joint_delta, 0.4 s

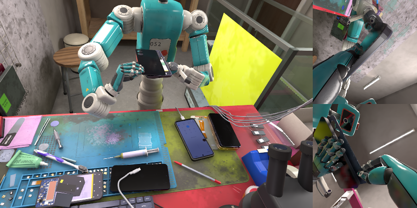R joints 74 36 -70 50 22 103 61, 384 -117 977, -8 99 12, -35 -14 92, 0, tips 10 28 82, 13 35 83, 2 33 82, -9 29 80, -18 30 72. L joints 43 13 -35 99 132 -51 109, 331 -67 1001, -9 -47 88, 15 87 47, 19, tips 32 -70 49, 18 -96 63, 3 -101 67, -11 -97 63, -26 -82 55. Torso joints 246. Camera 834 -178 1273, -71 19 -68, 16 98 10

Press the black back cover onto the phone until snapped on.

R500462505447510539512501t500519490i500485493m501496498r501497499 L501500500501500501501501t501501500i500500500m500501500r500500500l500501501
